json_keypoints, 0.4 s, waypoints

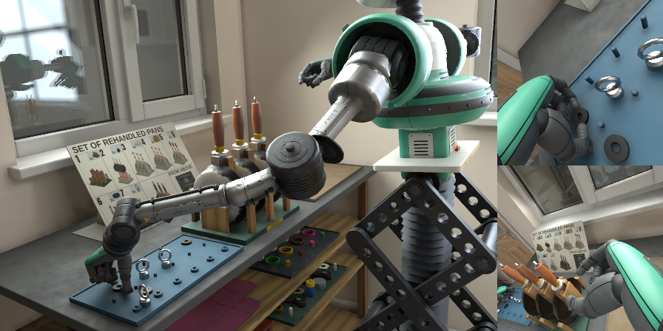R 389 -182 383, 1 88 -47, 100 -2 0, 21, tips 14 22 125, 15 72 126, 6 43 74, -10 40 66, -22 39 59. L 468 589 5, 0 1 -100, -98 20 0, 12, tips 17 -27 106, 18 -66 108, 6 -44 65, -10 -41 58, -21 -40 53. Base. Camera -274 1145 490, 55 -80 -25, -83 -56 -6
{"right": {"points": [387.7, -288.1, 439.9, 369.0, -182.1, 383.0, 409.9, -182.7, 383.1], "thumb": [14.3, 21.6, 124.9], "index": [15.5, 71.8, 125.9], "middle": [6.2, 43.2, 73.7], "ring": [-9.8, 40.3, 65.7], "little": [-21.5, 38.8, 59.2]}, "left": {"points": [468.6, 587.6, 125.4, 452.6, 592.2, 5.5, 484.4, 585.7, 5.4], "thumb": [17.0, -27.2, 106.4], "index": [17.6, -65.7, 107.7], "middle": [6.4, -43.8, 65.4], "ring": [-9.6, -40.5, 58.0], "little": [-21.3, -40.2, 52.6]}, "base": [0.0, 0.0, 0.000]}

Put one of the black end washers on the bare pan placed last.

{"right": {"points": [387.6, -288.3, 440.2, 368.9, -182.3, 383.3, 409.9, -182.9, 383.3], "thumb": [14.5, 21.8, 124.9], "index": [15.4, 71.6, 125.8], "middle": [6.1, 43.3, 73.9], "ring": [-9.9, 40.0, 65.5], "little": [-21.4, 39.6, 59.0]}, "left": {"points": [469.1, 552.5, 189.8, 459.2, 555.9, 69.9, 478.8, 551.9, 69.8], "thumb": [18.0, -31.2, 104.4], "index": [17.7, -59.8, 105.6], "middle": [6.4, -44.8, 62.3], "ring": [-10.6, -42.0, 56.1], "little": [-21.2, -40.8, 51.8]}, "base": [0.1, -0.1, 0.000]}
